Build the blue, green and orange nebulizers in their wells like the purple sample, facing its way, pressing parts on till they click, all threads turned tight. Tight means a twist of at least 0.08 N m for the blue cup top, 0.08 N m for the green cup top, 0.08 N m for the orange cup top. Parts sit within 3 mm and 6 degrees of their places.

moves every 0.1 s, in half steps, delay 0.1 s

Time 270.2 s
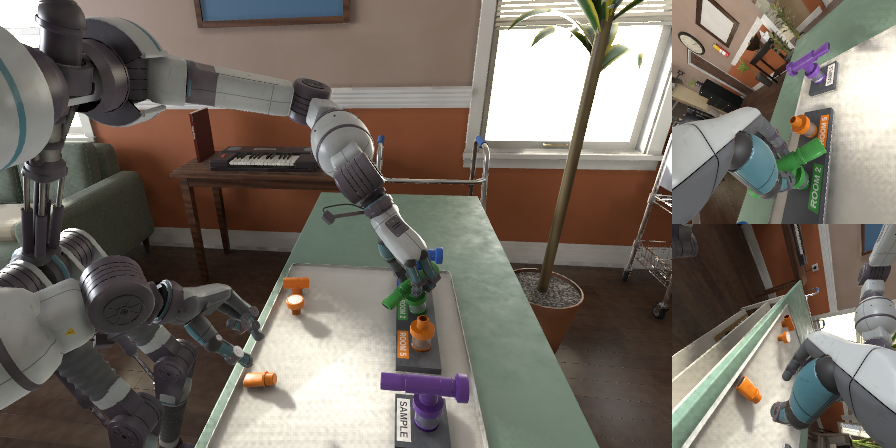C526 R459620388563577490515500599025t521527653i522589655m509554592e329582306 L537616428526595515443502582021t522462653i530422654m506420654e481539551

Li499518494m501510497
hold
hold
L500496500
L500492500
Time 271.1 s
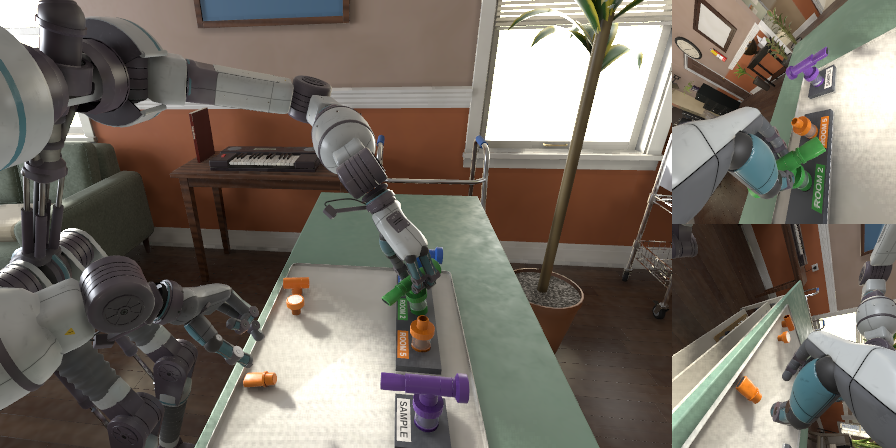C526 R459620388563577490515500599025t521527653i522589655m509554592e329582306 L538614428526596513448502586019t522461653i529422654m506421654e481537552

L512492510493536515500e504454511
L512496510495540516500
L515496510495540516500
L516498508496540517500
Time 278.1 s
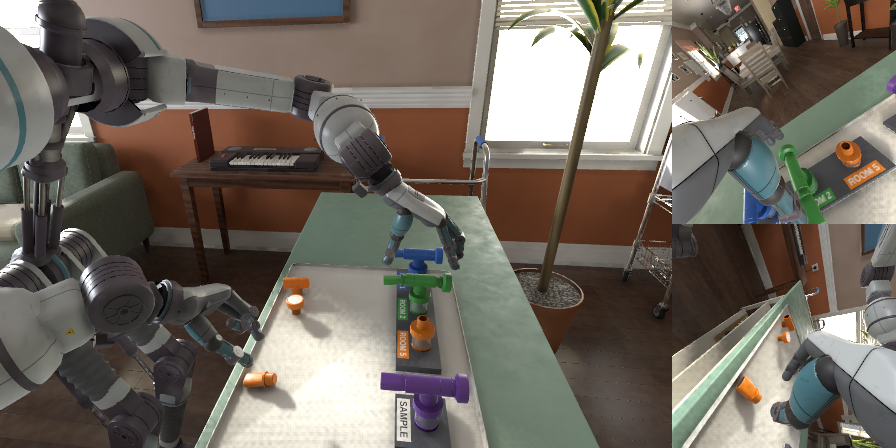C526 R459620388563577490515500599025t521527653i522589655m509554592e329582306 L543604432503600499402504519119t521512652i530371654m506371655e482536549

Lt500511494i500488493m500489494
Lt500512493i500490493m500489493
Lt500511493i500491492m500489492
L500502500t498509494i500489492m500491493
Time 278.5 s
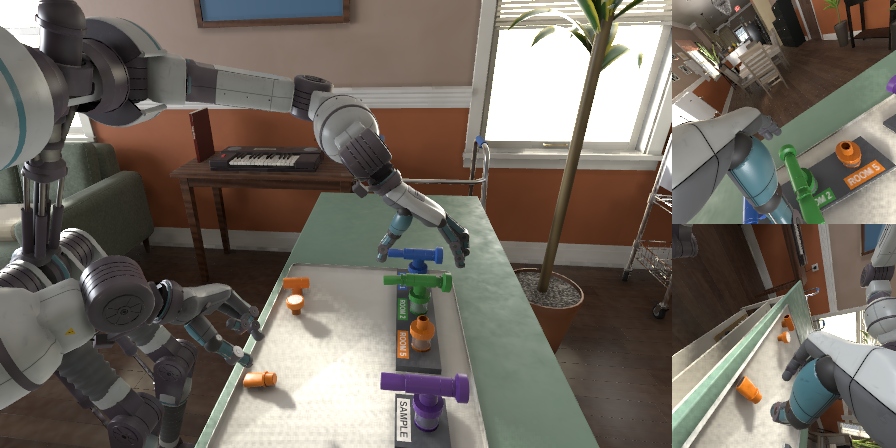C526 R459620388563577490515500599025t521527653i522589655m509554592e329582306 L543604432503600499402504519119t521526645i530361648m506358647e482536549

L500506500t500506496i500491494m500495496
L500514500
L497526500500498500500
L497538500e498514496
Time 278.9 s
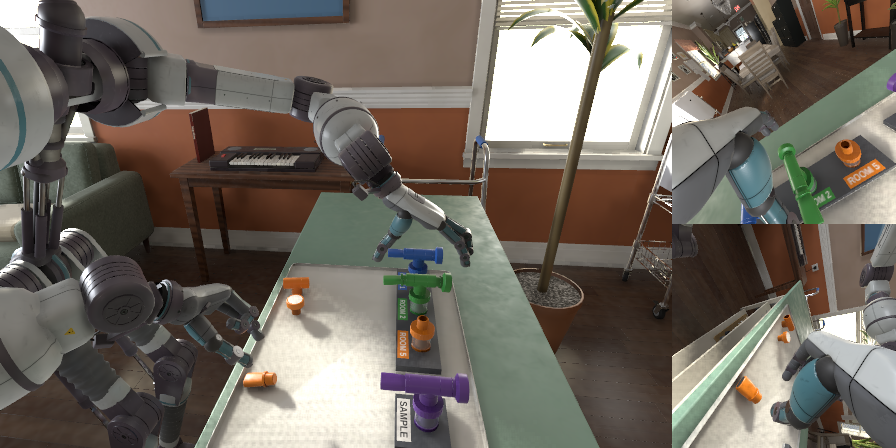C526 R459620388563577490515500599025t521527653i522589655m509554592e329582306 L543606432503600499402504519119t521532641i530351641m506351642e482537549

L496544499
L496544499
L497534500
L500520500501498498500
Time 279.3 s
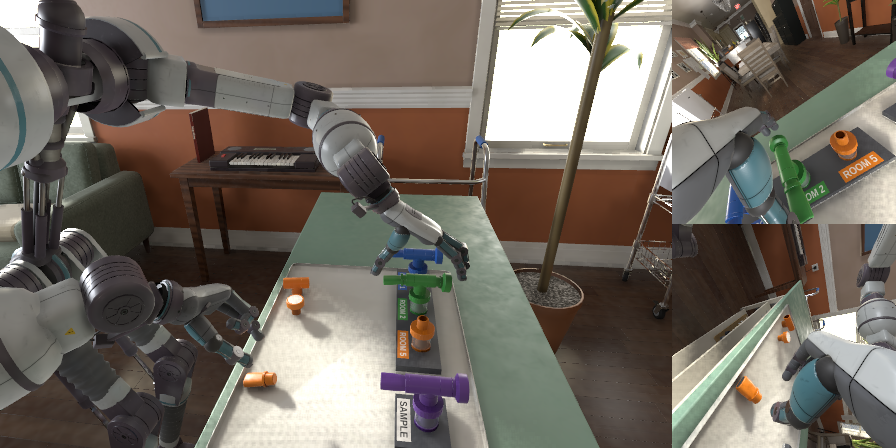C526 R459620388563577490515500599025t521527653i522589655m509554592e329582306 L542615432503600499402503518119t521532641i530351641m506351642e482541548

L500508500
L500504500500500500500
hold
hold
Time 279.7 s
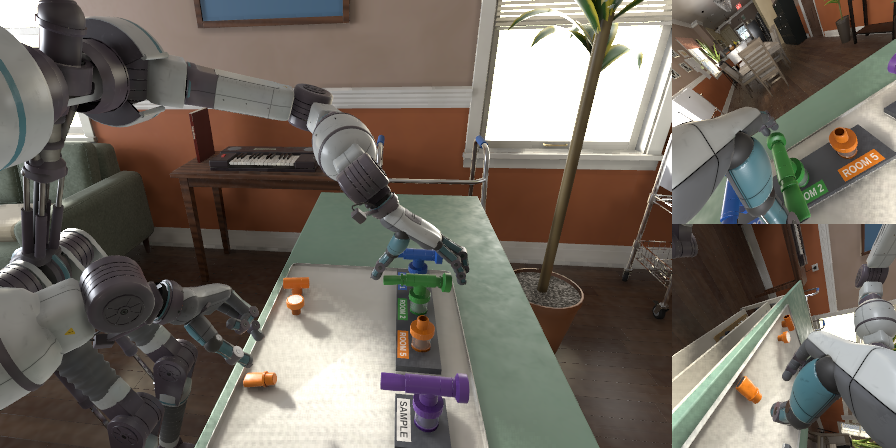C526 R459620388563577490515500599025t521527653i522589655m509554592e329582306 L542616432504600499402504517119t521532641i530351641m506351642e481543548

L499500502t500498501i500502501m500502501
Lt500494503i500505504m500505504
Lt500491505i500508506m500509506
Lt500489507i500510508m500510508
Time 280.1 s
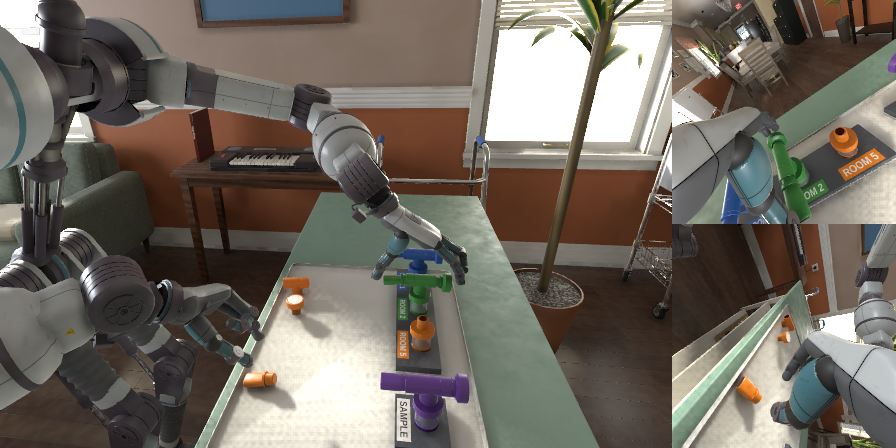C526 R459620388563577490515500599025t521527653i522589655m509554592e329582306 L542616432504600499402504517119t521529643i530354643m506354644e481543548

Lt500493505i500511507m500511507
Lt500502500i500510506m500511506
Lt500507495i500504502m500501500
Lt500497499i499508502m500501499
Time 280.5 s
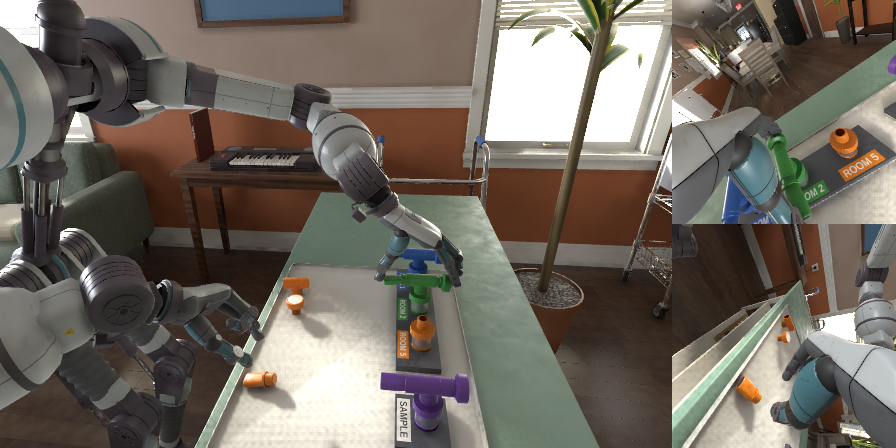C526 R459620388563577490515500599025t521527653i522589655m509554592e329582306 L542616432504600499402504517119t521526646i530362650m506366653e481542548

Lt501481505i499517504m500506499
Lt502466509i499525505m500513501
Lt502466508i499526505m500512502
Lt500465506i499529505m500512502
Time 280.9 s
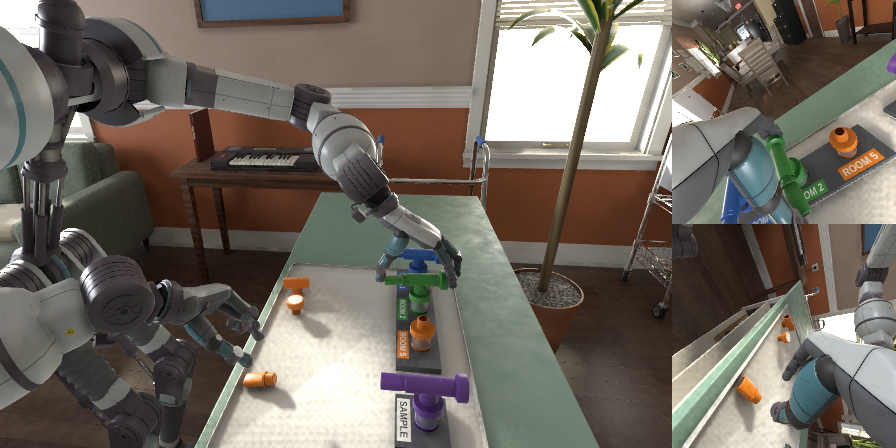C526 R459620388563577490515500599025t521527653i522589655m509554592e329582306 L542616432504600499402504517119t523520648i530370652m506371652e481543548

Lt499461506i500535505m500519503
Lt499456506i500535505m500519502
hold
Lt500454506i499532504m500516501
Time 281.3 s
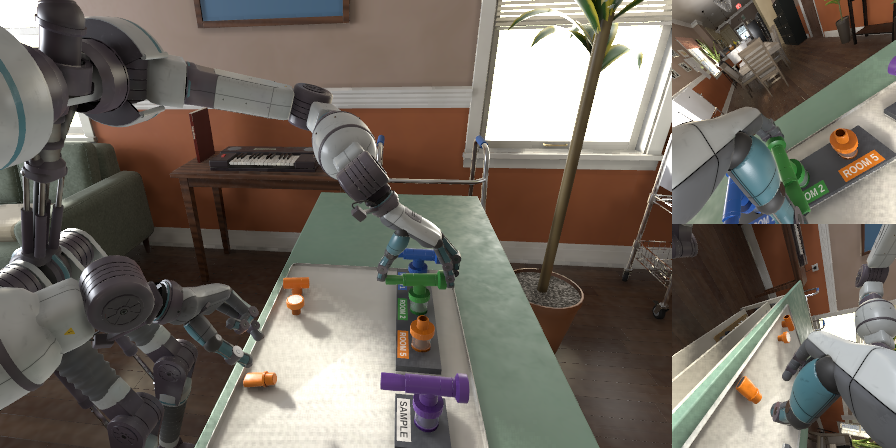C526 R459620388563577490515500599025t521527653i522589655m509554592e329582306 L542615432504600499402504517119t521519649i530376654m506376654e481542548

Lm500515501
Li499530503
Lt501453505
Lt501454505
L502508501502502501500t501455505i499531503
L503508503500504500500t501456505i499531503m500514500
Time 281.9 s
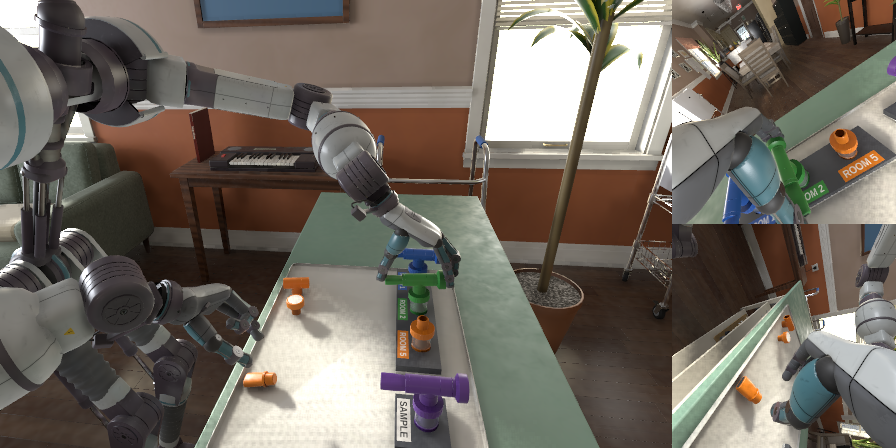C526 R458620388563577490515500599025t521527653i522589655m509554592e329582306 L542615432504600499402504517119t521519649i530375654m506376654e481542548

L503508503500504500500t501458505i499530504
L503508503t501459505i499529504
Lt500462505i499528504m500513501
Lt499490503i500502501m500501500
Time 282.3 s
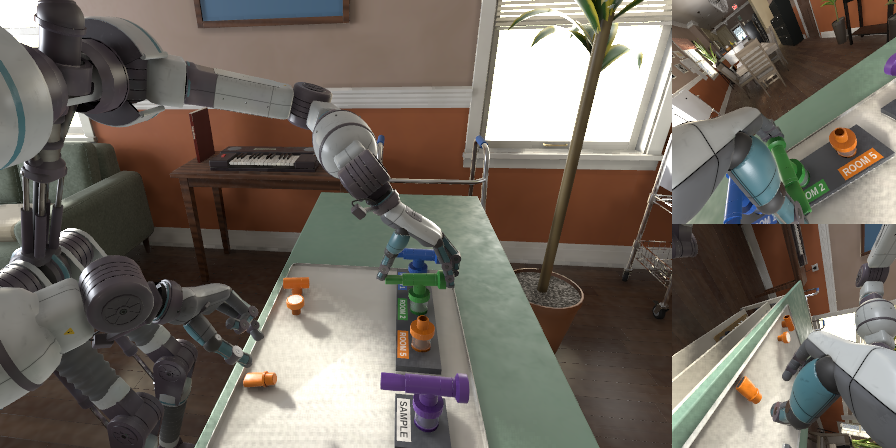C526 R458619388564577490515500599025t521527653i522589655m509554592e329582306 L542615432503600499402503520119t522519650i530374654m506375654e481542548

Lt499487504i499503501m500501500
Lt499484504
Lt499481505i499507501
Lt499479506i499508502
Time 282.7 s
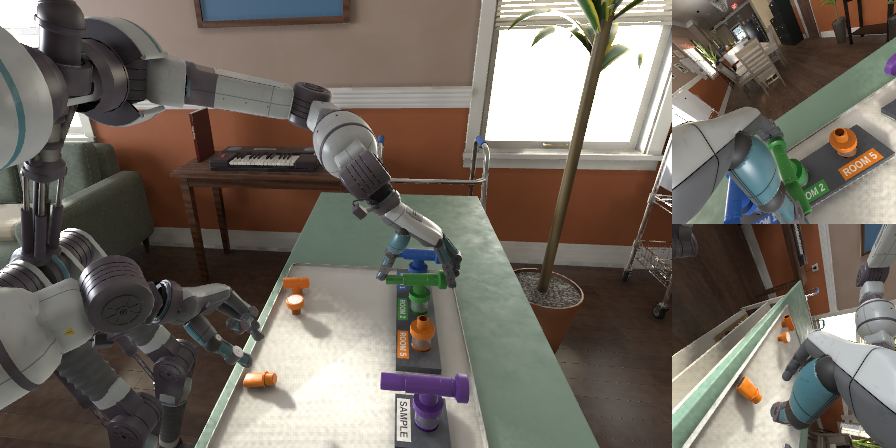C526 R458620388563577490515500599025t521527653i522589655m509554592e329582306 L542615432502600499402503519119t522520650i530371653m505374654e481542548

Lt499477506i499509502m501503501
Lt499475506i499509503m501504501
L504508501500502497500t500473506i499510503m501505501
Lt500471506i499512503
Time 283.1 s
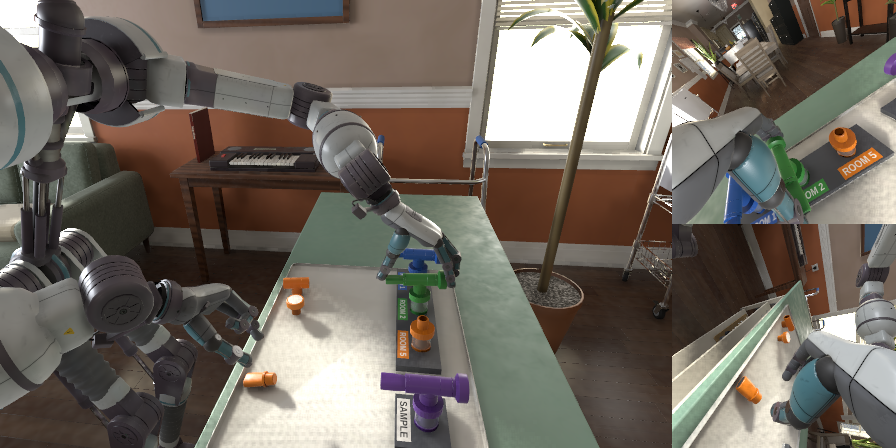C526 R458619388564577490515500599025t521527653i522589655m509554592e329582306 L542615432502600499402502519119t521518650i530371653m506373654e481542548

Lt500469506i499514503m501506501
Lt500468506i499515504m501507501
Lt500466506i499515504
Lt500464506i499517504m500508501
Lt500463506i499518504
Lt500462506i499519504m500510501
Lt500460506i499520504m501510500
Lt500459506i498521504m501510500
L504510498500502497500t500458506i498522504m501511500
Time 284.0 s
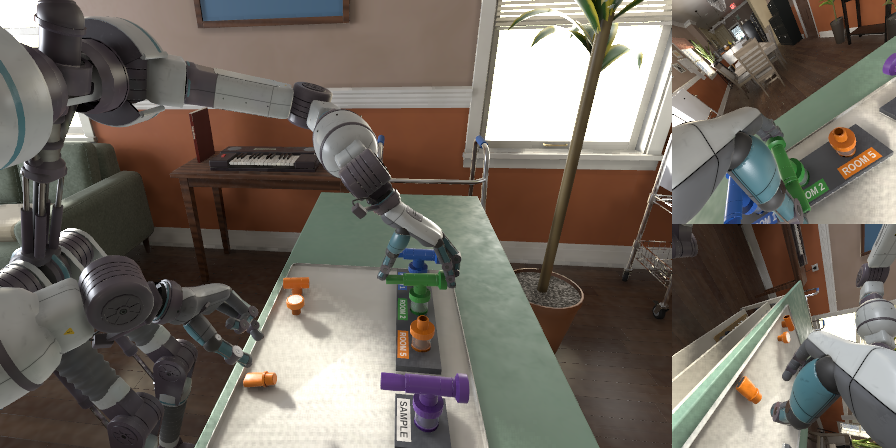C526 R458619388564577490515500599025t521527653i522589655m509554592e329582306 L542615432502600499402502520119t521518650i531371653m506373654e481541549

L504510498500504497500i498522504
L504508498501506496500i498523504
Lm501511500
Lt500457506i498524504
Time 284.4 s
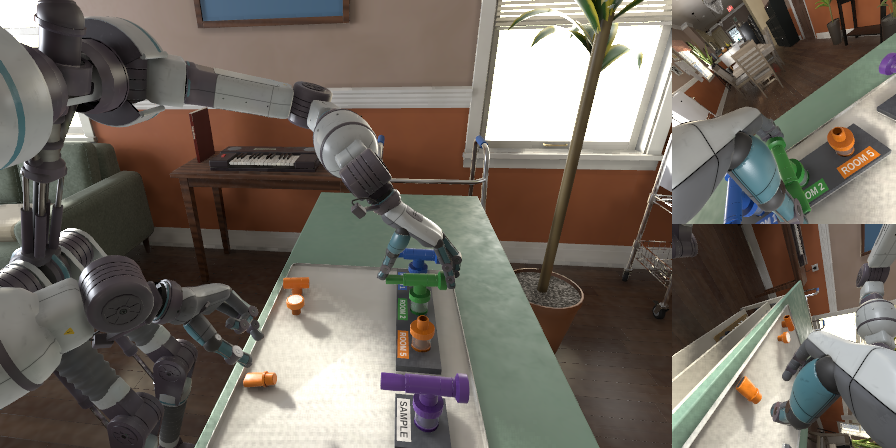C526 R458619388564577490515500599025t521527653i522589655m509554592e329582306 L542615432502600499403502523119t521518650i530372654m506374654e481541549

L506510499498502496500m501511501
Lt499456506i498525504m501512501
hold
Li499525503
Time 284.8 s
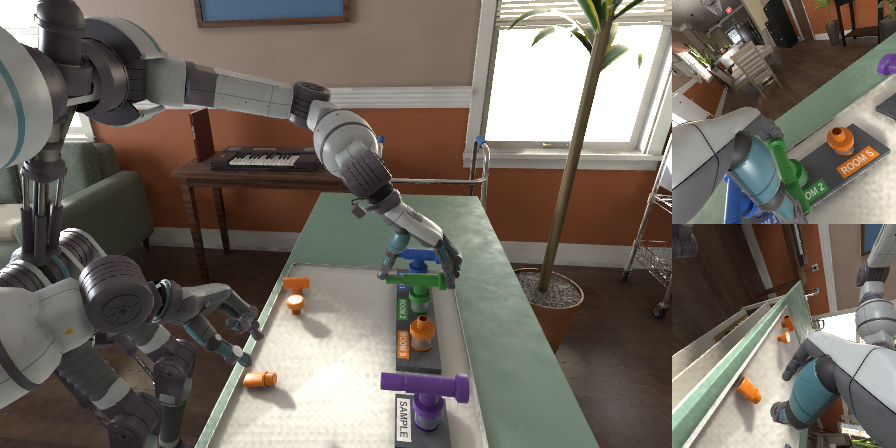C526 R458619388564577490515500599025t521527653i522589655m509554592e329582306 L542615432502600499403502524119t521519650i530373654m505375654e481541549

Li499526503
Li499526503
Li499525504
hold
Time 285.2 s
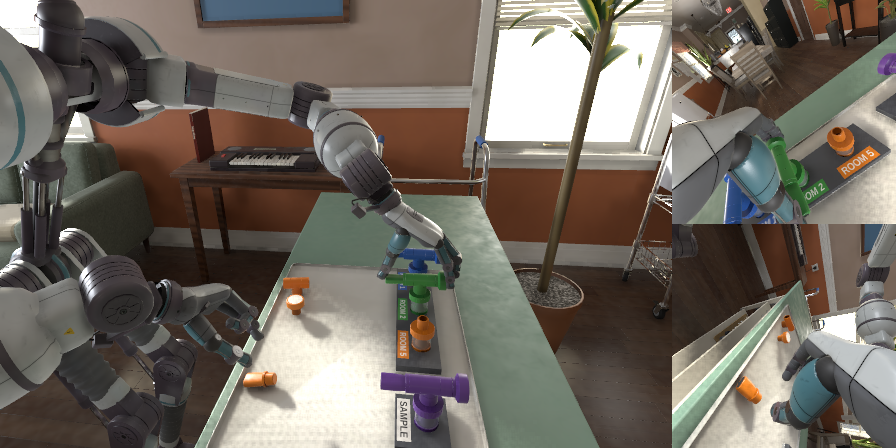C526 R458619388564577490515500599025t521527653i522589655m509554592e329582306 L542615432502600499403502524119t519520650i530375654m506375654e481541549

Lm501512500
L503502500500500500500i498526504
Lt502455507
Li498527504
hold
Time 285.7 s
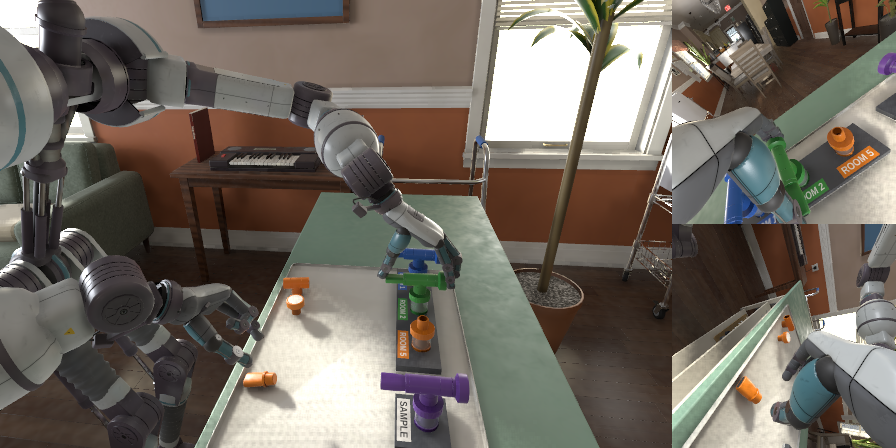C526 R459620388563577490515500599025t521527653i522589655m509554592e329582306 L542615432501600499403501524119t519519650i530374654m506375654e481541549

Li499528504m500512501
L500500500500500500500
Lt502455507
Li499529504
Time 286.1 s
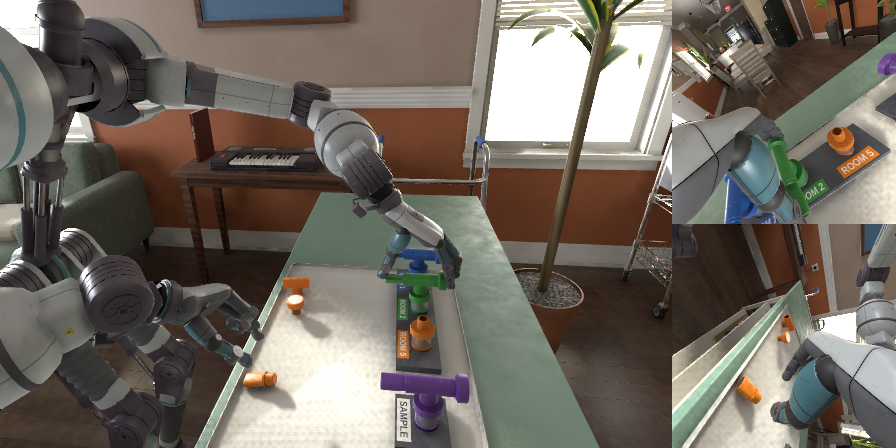C526 R458619388564577490515500599025t521527653i522589655m509554592e329582306 L542615432501600499403501524119t519519650i530374654m506375654e481541549

Lt503455506
hold
Lt503461507i498523505m500506501
Lt502466506i498519504m500501500
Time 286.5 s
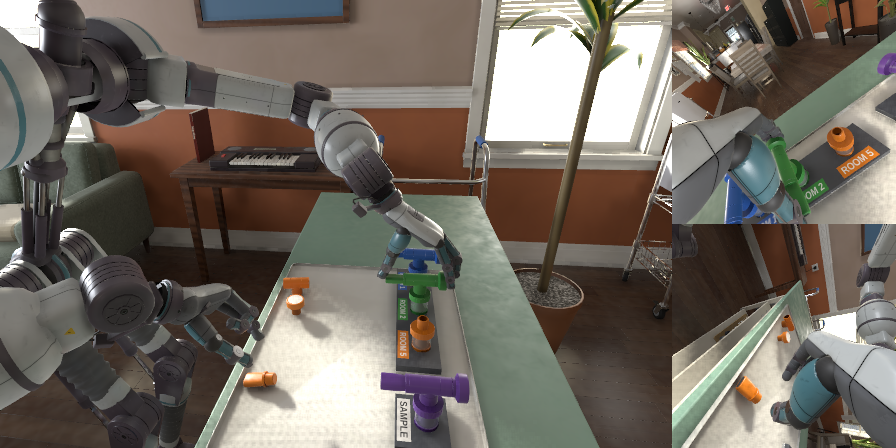C526 R459619388563577490515500599025t521527653i522589655m509554592e329582306 L542615432501600499403501524119t520519650i530374654m506375654e481541549

Lt501473504i498514502m500496497
Lt501478502i498509500m500492495
Lt504489500i498503498m500490493
Lt503495498i499504497m500487492
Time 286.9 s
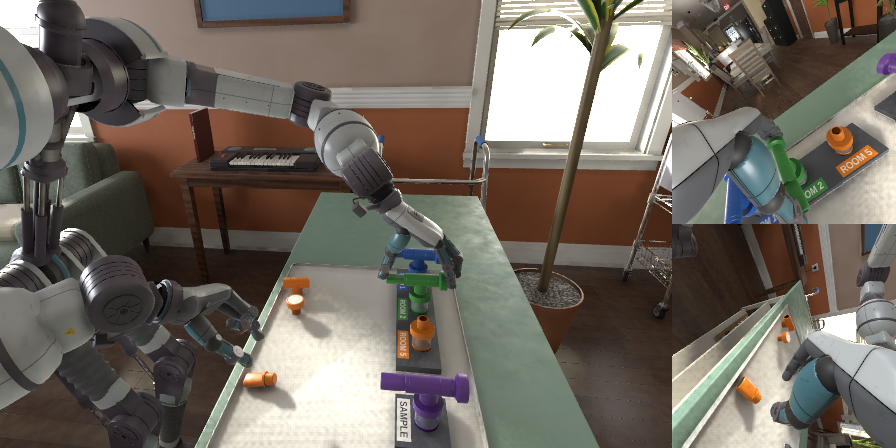C526 R458619388563577490515500599025t521527653i522589655m509554592e329582306 L541615432500600500403500524119t521515651i529368652m506369652e481541549

Lt498498496i500504497m500489494
Lt495500495i500501497m500494498
Lt500501497i501498498m500498501
Lt498500499i501497499m500500502
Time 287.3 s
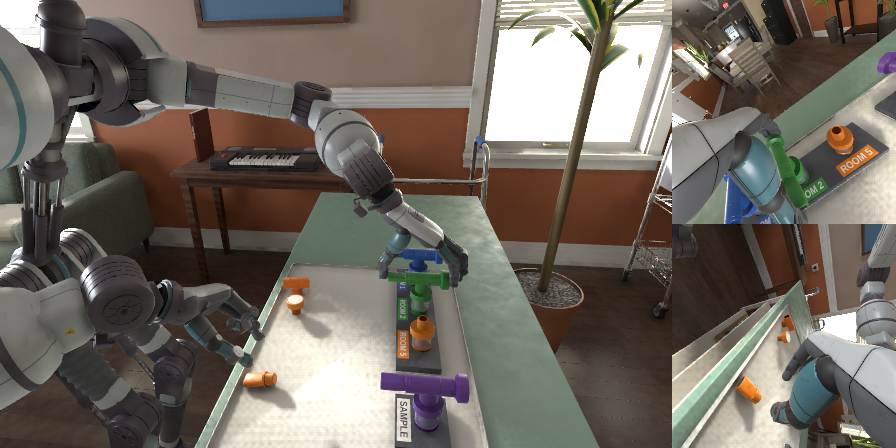C526 R459620388563577490515500599025t521527653i522589655m509554592e329582306 L542615432500600500403500523119t521515647i528367647m505356644e481541548

Lt501502500i501496500
Lt500503500i501495500
Lt498508499i500494499
Lt498509499i500495499
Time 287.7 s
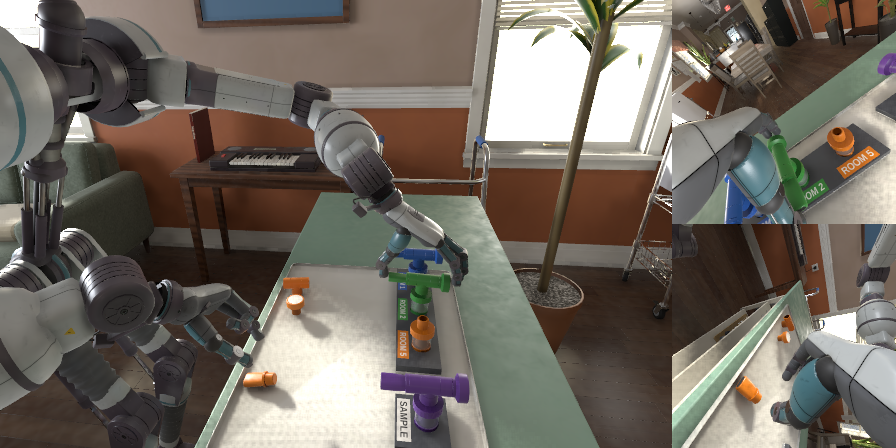C526 R459620388563577490515500599025t521527653i522589655m509554592e329582306 L542615432501600499403501524119t522517645i530362646m505356646e481541549

Lt499507499
Lt502505499
R498502499 L500494500
R496508499500498500500 L500480500498500496500
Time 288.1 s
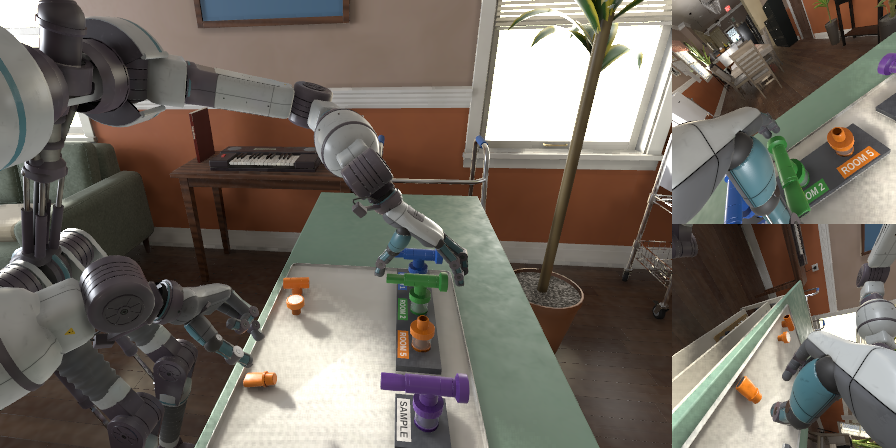C526 R459620388563577490515500599025t521527653i522589655m509554592e329582306 L542615432501600499403501524119t520526644i530357645m505356646e481541549

R496518499 L502460501
R498532499500498500500 L499444502
R506544499 L499442502e506468505
R513552497 L500462500
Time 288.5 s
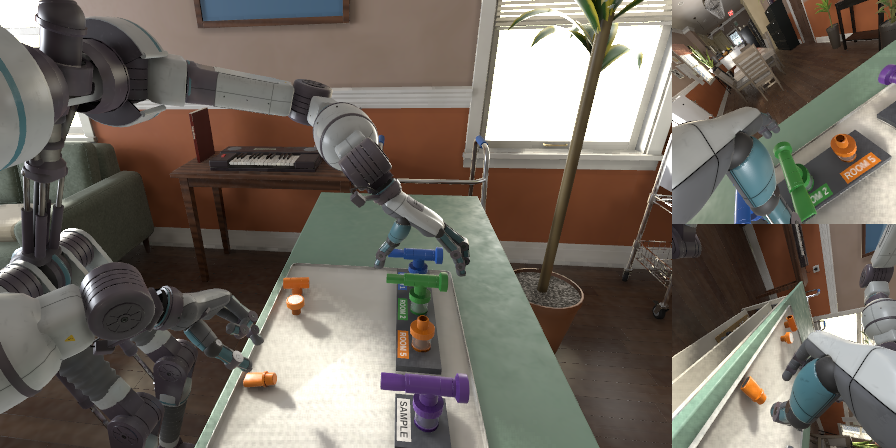C526 R458623388564577491514500599025t521527653i522589655m509554592e328582306 L542607432503600498403504524119t522528644i530357645m505356646e481539550

R515556497 L502484501
R515550497e506520515 L502496501
R511540499e504518514
R508528499e502512510
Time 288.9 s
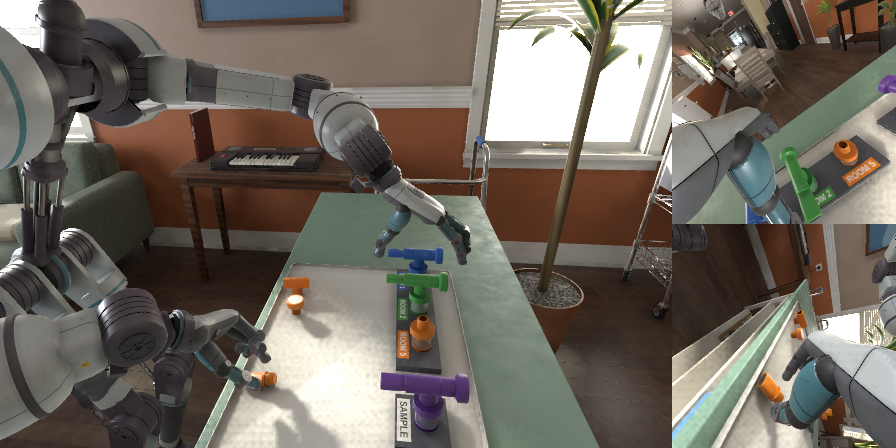C526 R461634387564577491514500599025t521527653i522589655m509554592e329586309 L542602432503600499403503524119t522528644i530357645m505356646e482535551

R503516500e503506505
R500506500e502500501
R500502500
hold
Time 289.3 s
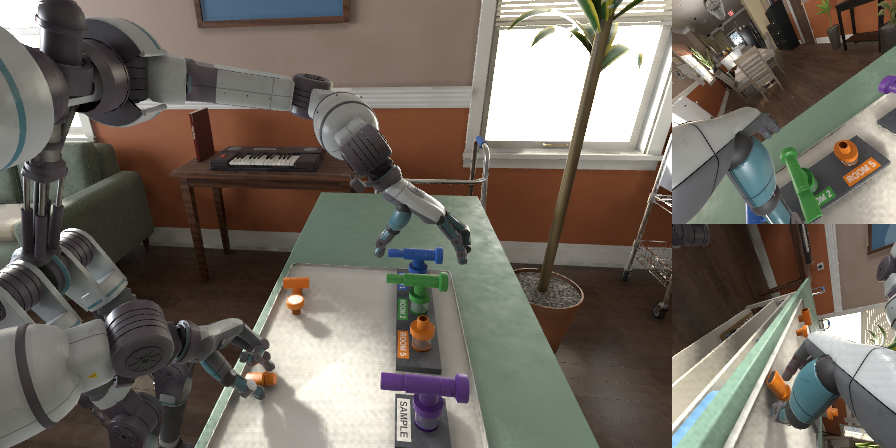C526 R462638387564577491514500599025t521527653i522589655m509554592e330587310 L542602432503600499403503524119t522528644i530357645m505356646e482535551

hold
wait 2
R498498499
hold
hold
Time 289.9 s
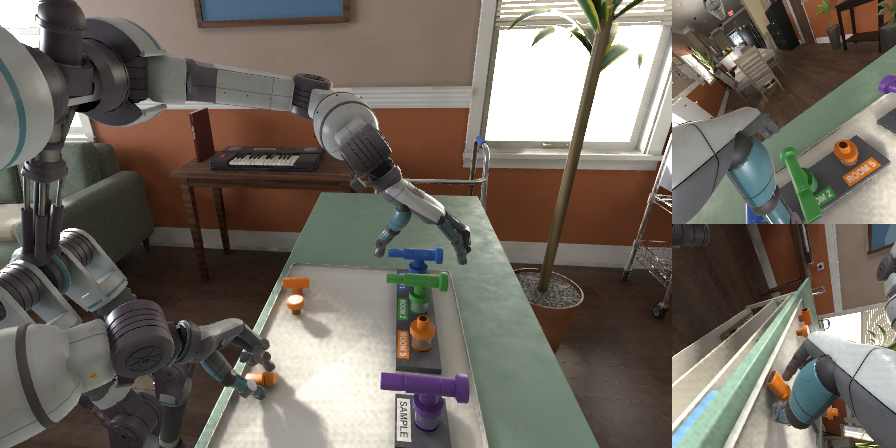C526 R462638387564577491514500599025t521527653i522589655m509554592e330587310 L542602432503600499403503524119t522528644i530357645m505356646e482535551

hold
R502500501t500504500i500498500 L490502502500506500500t500497502i500503502m500503502
Rt500506500i500495500 L477504510500512500500t500493504i500506504m500507504
L455506520500524500500t500490506i500509506m500510506
R499500502t500505500i500495500 L435508527500536500500t500490505i500510506m500511506e472492560
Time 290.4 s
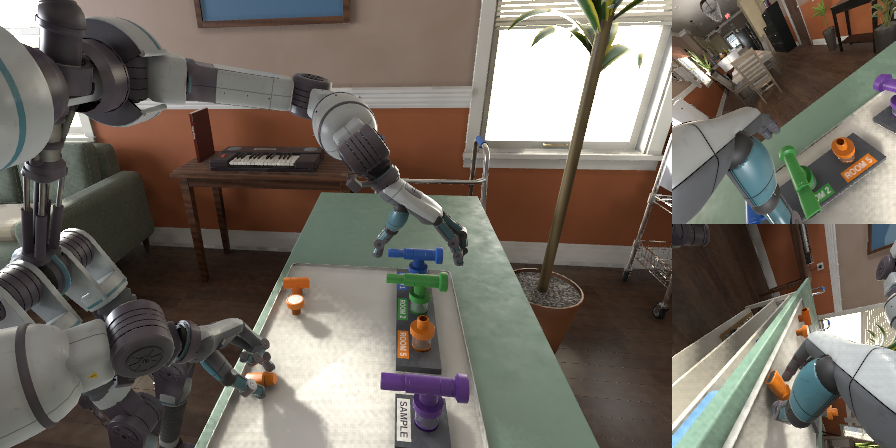C526 R462638387564577491514500599021t522530653i522587655m509554592e330587310 L540602433503600499404503527119t522525646i530359647m505359648e481535553

Rt500504500i501495500 L417512536502546501500t500493504i500511506m500511505e464486573
Rt500504500i501495500 L404512538500554503500t500493503i500511504m500511502e457484578
Rt500504500i501495500 L399512542500556503500t500492503i500511502m500511501e453482580
Rt500501500i500499500 L398514540500556503500t500490502i500509501m500511500e452478575
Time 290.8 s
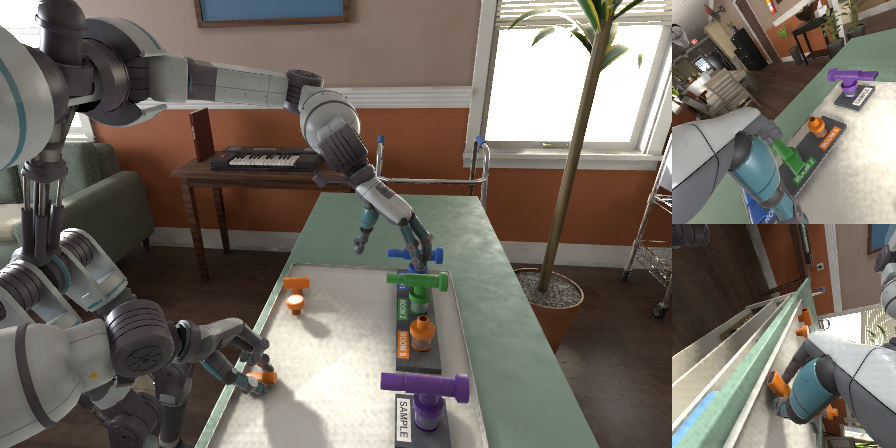C526 R462638387564577491513500599013t522535653i523581655m509554592e330587310 L524604439503600499417503556119t521515651i530372654m506373655e474533567

Rt500507498i500493498m500500499 L398514540500556503500t500491501i500508500m500511500e454474566
Rt501514496i502487496m500499496 L399512542500558503500t500492500i500509500m500511500
Rt502518494i503482494 L399516542502558504500t500492500i500510500m500511500
R503498500t502517495m500500496 L399514542502556504500t500491500i500510500m500511500
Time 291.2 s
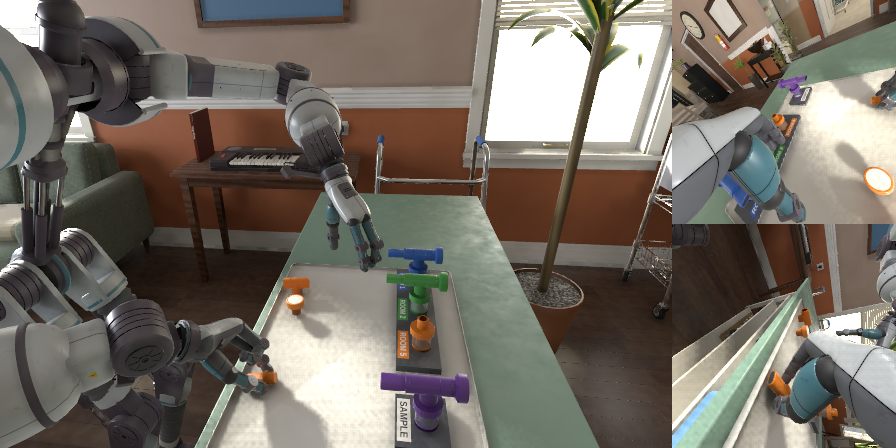C526 R462638387564577491513500599010t521537653i523579655m509554591e330587310 L503607448503600499446503584097t522503654i529385655m506387655e464529581

R513484500t502517495i503482495m500500496 L400514540502556504500t500490500i500511500m500511500e470472537
R527464501498500499500m500500496 L406514537502552504500t500490500i500510500m500511500e475474531
R549434503499502494500i502483495m500500496 L422516529502544504500t500490500i500510500m500511500e481484520
R566408505499502492500 L441514522500534503500t500490500i500510500m500505500e486492514
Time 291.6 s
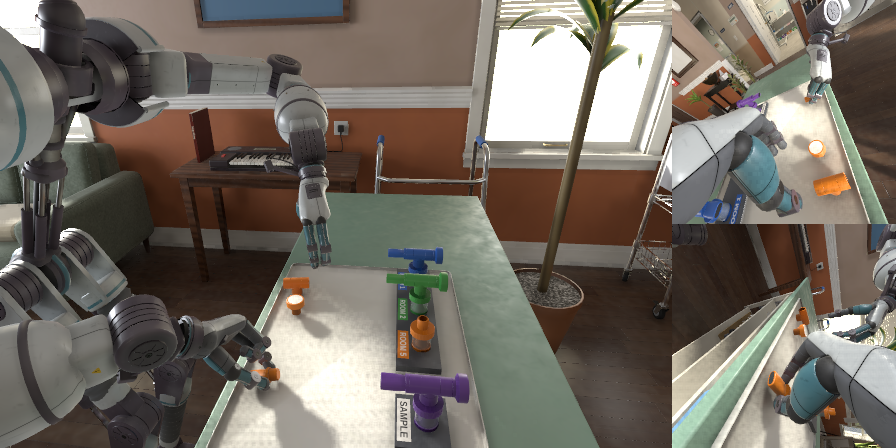C526 R464635387564576491513501599009t521537653i524579655m509554586e332588310 L482610456502600499482501598071t522491654i529399655m506401655e457524590

R576396505499502492500m500500496 L465514515500520503500t500490500i500505500m500505500
R573400505498500493500e584520501 L482516509502510504500t500490500i500505500m500504500
R559420504499500494500 L496514502t500501500m500501500
R539450503501500496500m500501498 L500516500t500497499i500507499m500503499
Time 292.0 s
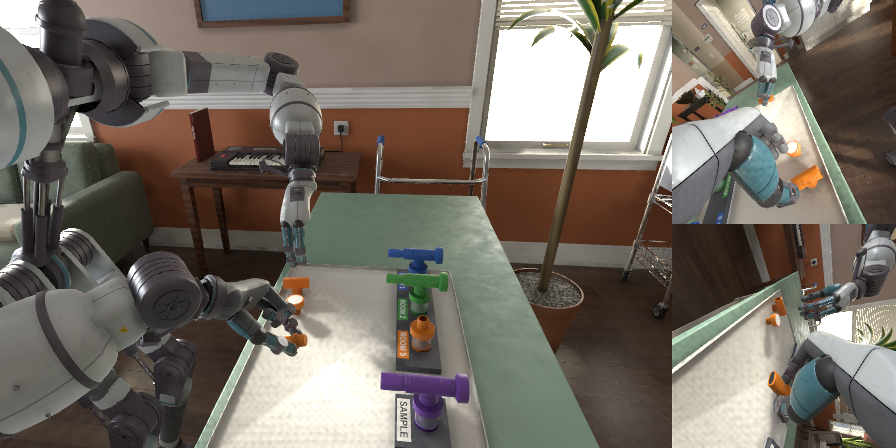C526 R479614388568573489515501599009t521537653i523579655m509554581e347592310 L474613460501600500499500600051t522479654i529407655m506409655e455523592

R518478500 L500516500500500500500t500499500i500502500m500501500
R506490499 L498514499t500495500
L497514500t500499500i501500500
L500514500t500492499i500505499m500503499
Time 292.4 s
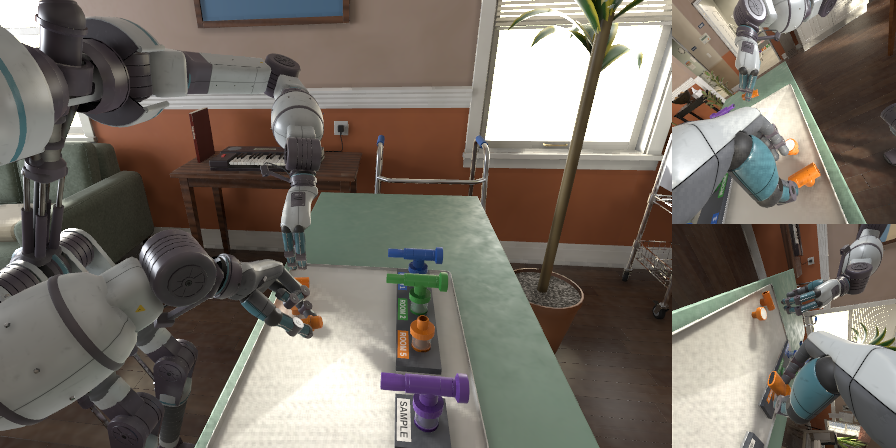C526 R484607388569571490515500599009t521537653i523579655m509555579e354593310 L474616460501600500500500600046t522477653i529411655m506411654e455525591

R500502500498500499500 L502512501t500497500i500499500m500500499
L500510500i500498500m500499500
L500508500
L500508500
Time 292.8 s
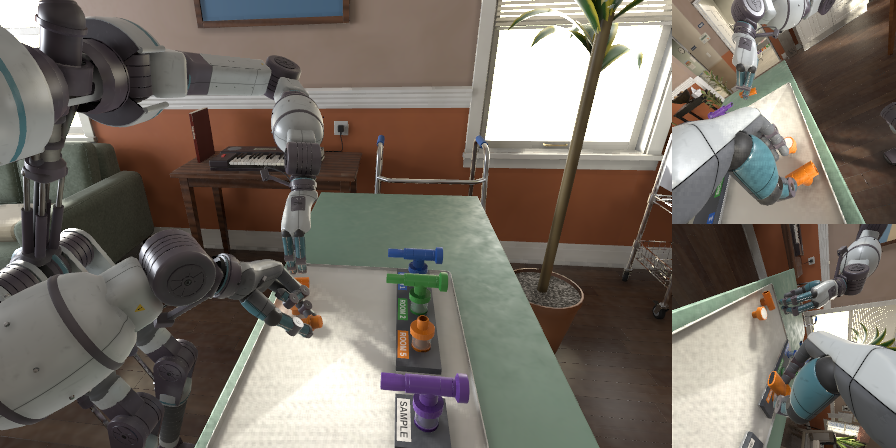C526 R484608389570571489515501599009t521537653i523579655m509555579e354593310 L474619460501600500500500600041t522473653i530412655m506411654e455526591

hold
hold
hold
L494504501
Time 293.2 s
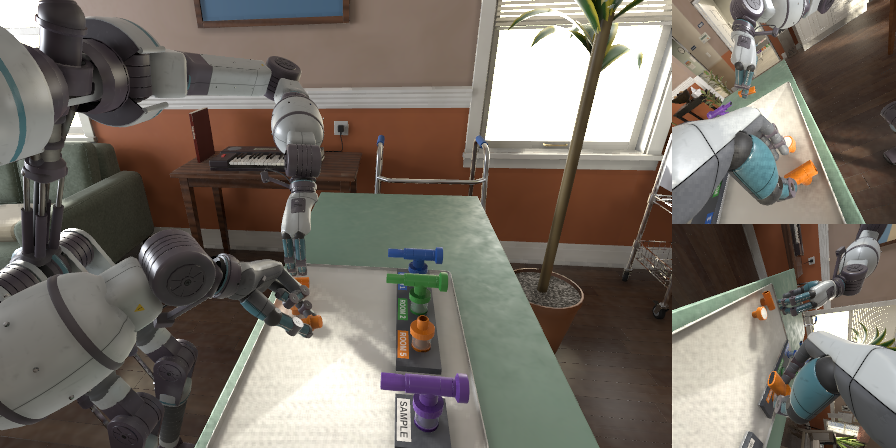C526 R484607389570571489515501599009t521537653i523579655m509555579e353593310 L474620460501600500499500600042t522473653i530411654m506411654e456526590

L490508500
L488518498
L491526498499502502500
L494538501
